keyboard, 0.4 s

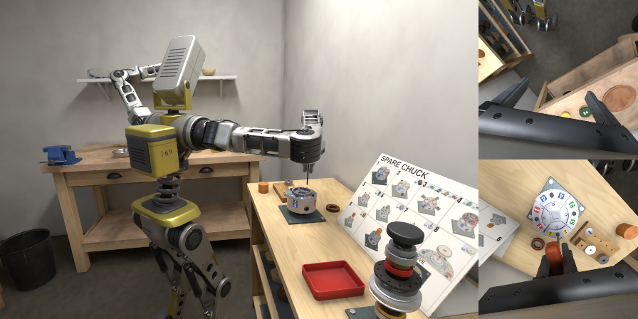R 271 330 951, 1 100 2, -83 0 55, 15. L -319 98 1386, 0 100 0, -78 0 62, 110. Base. Camera 509, -1 28 96, 100 3 0

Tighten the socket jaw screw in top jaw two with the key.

R> a1 r4 s1 q49 x15
